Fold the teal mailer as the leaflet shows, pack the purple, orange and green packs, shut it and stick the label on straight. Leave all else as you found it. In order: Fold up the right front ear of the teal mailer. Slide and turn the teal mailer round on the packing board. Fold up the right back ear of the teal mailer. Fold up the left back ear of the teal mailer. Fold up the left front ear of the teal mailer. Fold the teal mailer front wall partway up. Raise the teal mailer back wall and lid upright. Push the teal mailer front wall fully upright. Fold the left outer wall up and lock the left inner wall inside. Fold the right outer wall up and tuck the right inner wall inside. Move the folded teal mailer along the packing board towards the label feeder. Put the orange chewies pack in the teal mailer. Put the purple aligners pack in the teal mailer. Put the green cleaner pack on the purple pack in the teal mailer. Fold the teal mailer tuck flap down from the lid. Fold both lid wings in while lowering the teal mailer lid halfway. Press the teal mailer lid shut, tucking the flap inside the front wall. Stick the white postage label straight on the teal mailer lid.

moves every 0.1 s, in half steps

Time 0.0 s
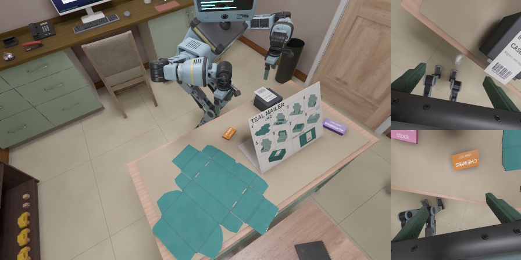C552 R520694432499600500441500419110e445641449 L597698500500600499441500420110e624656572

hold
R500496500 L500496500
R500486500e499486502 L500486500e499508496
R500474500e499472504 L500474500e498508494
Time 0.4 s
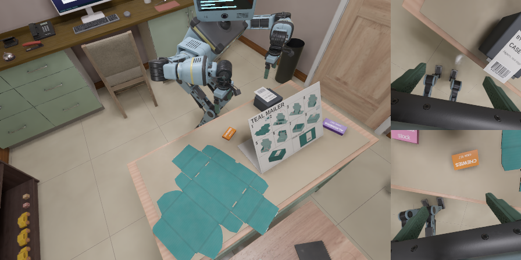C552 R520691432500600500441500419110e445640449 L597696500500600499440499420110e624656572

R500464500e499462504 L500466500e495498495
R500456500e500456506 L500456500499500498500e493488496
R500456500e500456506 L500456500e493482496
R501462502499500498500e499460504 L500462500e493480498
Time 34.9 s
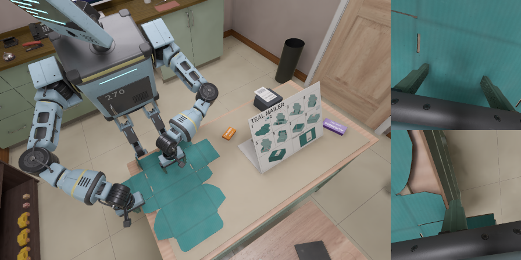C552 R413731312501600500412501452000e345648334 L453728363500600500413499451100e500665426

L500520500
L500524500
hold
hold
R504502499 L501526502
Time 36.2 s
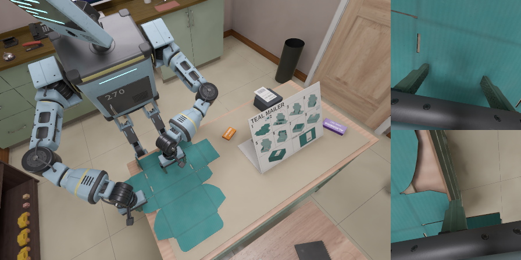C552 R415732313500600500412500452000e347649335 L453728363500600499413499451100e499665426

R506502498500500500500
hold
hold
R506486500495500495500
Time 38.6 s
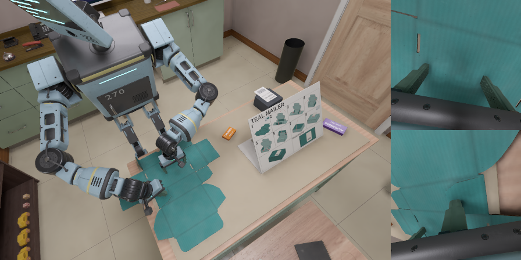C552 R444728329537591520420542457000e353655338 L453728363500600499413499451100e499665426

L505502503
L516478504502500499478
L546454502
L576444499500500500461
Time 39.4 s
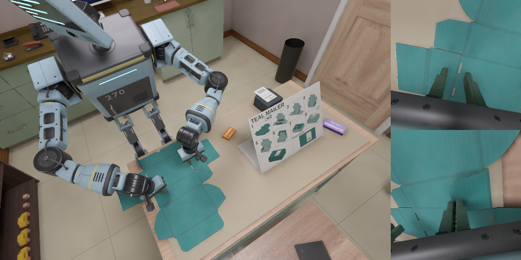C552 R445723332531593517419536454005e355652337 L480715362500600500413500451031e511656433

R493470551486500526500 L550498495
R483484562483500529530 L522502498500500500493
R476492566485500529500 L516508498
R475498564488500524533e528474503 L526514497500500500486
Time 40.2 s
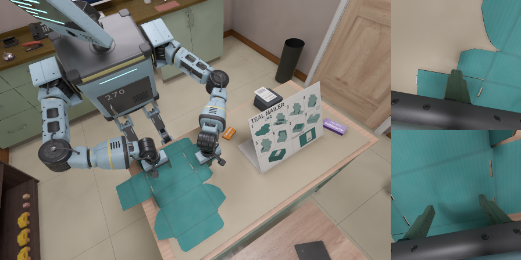C552 R436723357502600501413502452085e365642337 L498722361500600501413500451000e513656436

R492544525 L524550498
R498546509 L508548500
R498532501 L500532500
hold
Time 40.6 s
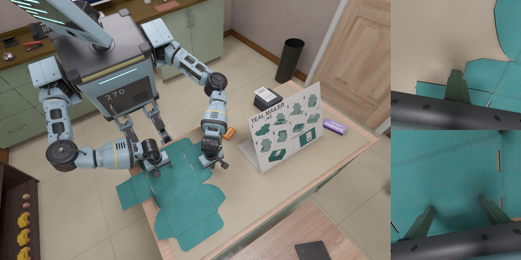C552 R436730359500600499413500451085e367647339 L501729360500600500413500451000e511659436

R500506500
hold
R500508500
R500512500
R500518500
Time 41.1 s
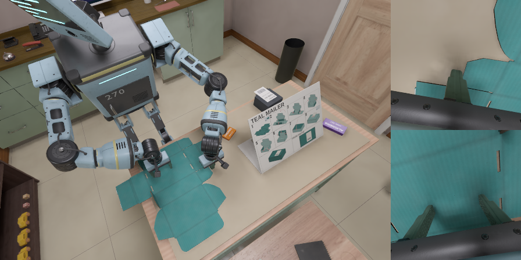C552 R436730359500600499413499451085e367647339 L501729360500600500413500451000e511660436

R500522500
R500524500
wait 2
R500526500 L495508497
L490504492
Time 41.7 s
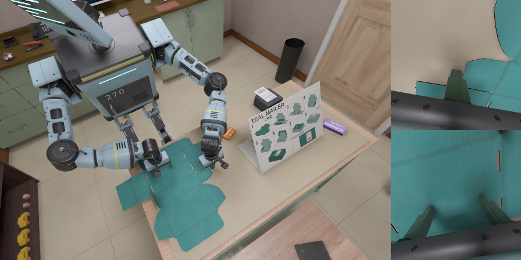C552 R436730359500600499413499451085e367647339 L501729360501600500413501451000e511660436

L489502490
L494502493
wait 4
L497502497
hold
hold
L498488494488500495500
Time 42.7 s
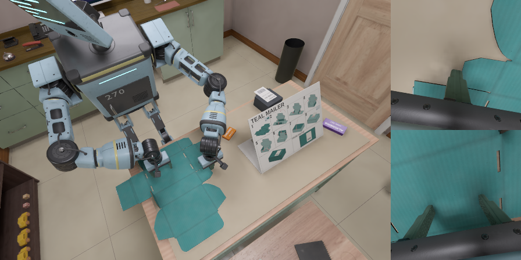C552 R436730359500600499413499451085e367647339 L500729360500600501413501451000e510660435

L496474491477500491500
L493470489468500496500
L491476490466498503500
L489480490468498512500
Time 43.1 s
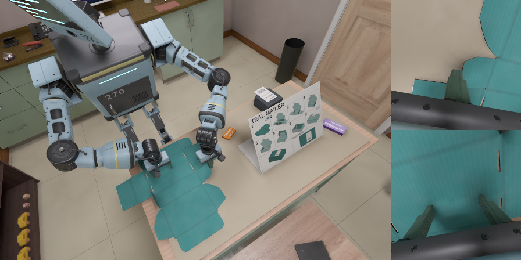C552 R436730359500600499413499451085e367647339 L499724359504598480413494451000e516659444

L487480489473498522500
L482482486477500529500
L475484482479500532500
L463488477480500536500
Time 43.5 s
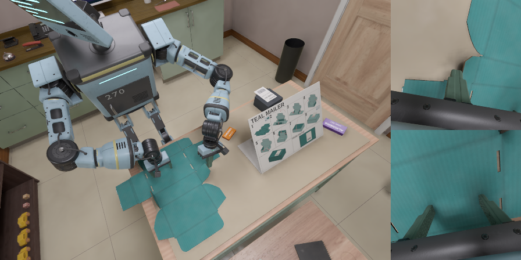C552 R436730359500600499413499451085e367647339 L496719357487592463417469454000e519661453

L451494471486502535500e495514503
L439496462501506527500
L424500456515512519500
L424518456525514510500
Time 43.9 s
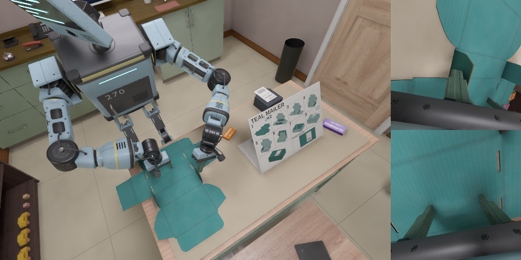C552 R436730359500600499413499451085e367647339 L483718350467587464423453457000e515664446

L434534461530512503500
L451540471521508501500
L466540480509504502500
L485526489502502501500
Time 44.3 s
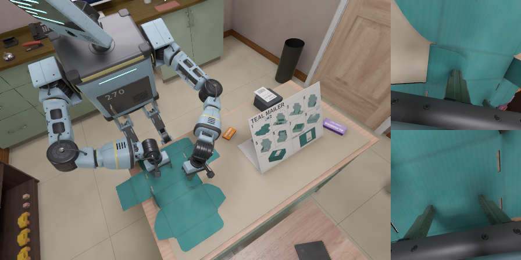C552 R436730359500600499413499451085e368647339 L471726344463591480421458456000e504666431

hold
hold
L489470490505500488500
L482430488512500476500e498446461
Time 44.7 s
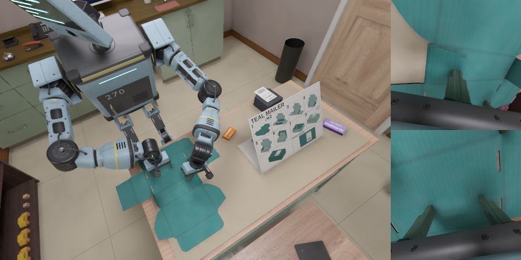C552 R436730359500600499413499451085e367647339 L470723343466592482419462455000e503664429

L494410502515500469500e505432464
L509420527517500471500e514440482
L513454559514500476500
L512488586510500483500
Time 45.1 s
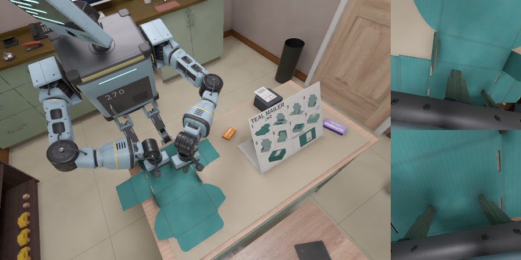C552 R436730359500600499413499451085e367647339 L470707349487599492414485452000e506652425

L511510598509500487500
L510516601507500488500
L508520601508500490500
L510524601506500492500e535502561
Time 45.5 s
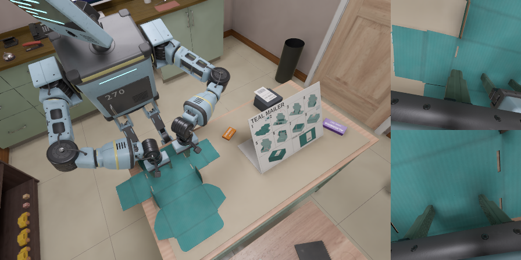C552 R436730359500600499413499451085e367647339 L471710372497600498413496451000e515654438

L513526598505500495500
L513528596503500497500
L515532595
L515534589502500499500
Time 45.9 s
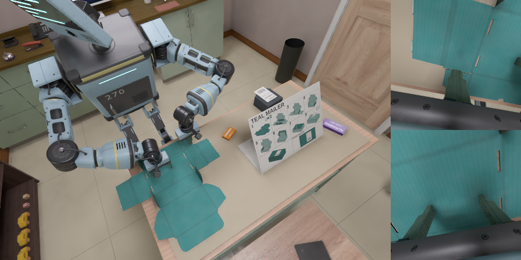C552 R436730359500600499413499451085e367647339 L474716393500600500413500451000e522655454

L513540575
L510546555
L506550531
L503548510e497512505
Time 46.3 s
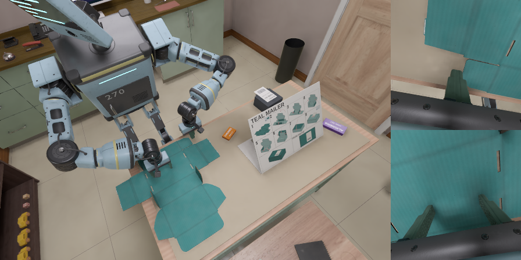C552 R436730359500600499413499451085e367647339 L476725406500600500413500451000e524657466

L502532499
hold
hold
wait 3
L501502496
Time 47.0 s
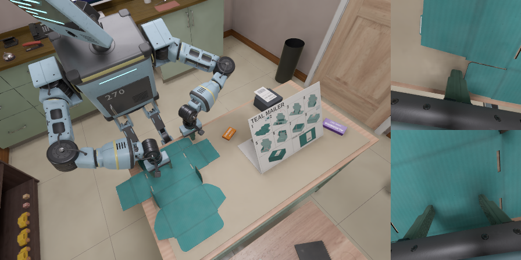C552 R436730359500600499413499451085e367647339 L476729406500600500413500451000e524658465

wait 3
L501504498
hold
L501504498
L501506498
hold
hold
L501504498
hold
hold
L499504498
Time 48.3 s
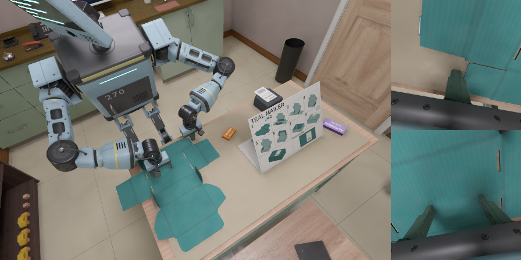C552 R436730359500600499413499451085e367647339 L476730406500600500413500451000e523658465

L495502495
hold
hold
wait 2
L499502498
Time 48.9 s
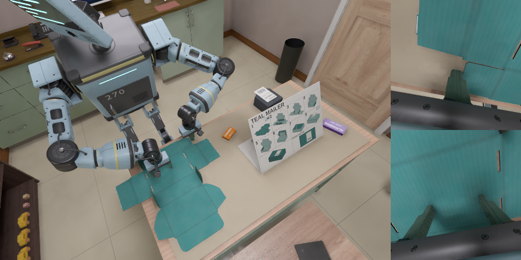C552 R436730359500600499413499451085e367647339 L475730406500600500413500451000e523659464

L497502497
hold
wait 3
L499502496
hold
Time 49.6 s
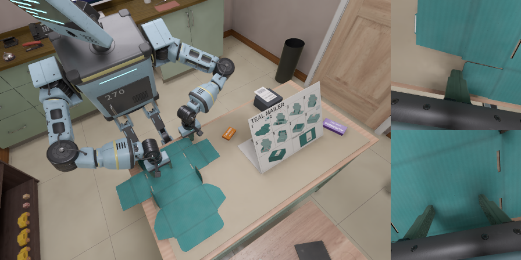C552 R436730359500600499413499451085e367647339 L474729405500600500413500451000e523659463

L497502497
hold
hold
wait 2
L497486495488502495500
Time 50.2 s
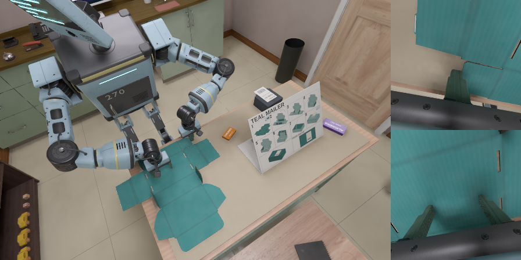C552 R436730359500600499413499451085e367647339 L474729405501600500413501451000e523659463

L496472493477500491500
L494470491468500496500
L492476492466500503500
L489480490468498512500
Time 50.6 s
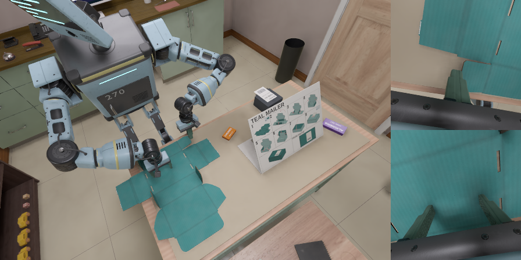C552 R436730359500600499413499451085e367647339 L473723405503597477413492451000e525658470

L487482489473498522500
L482484486477500529500
L475484484480500534500
L463488477482500536500
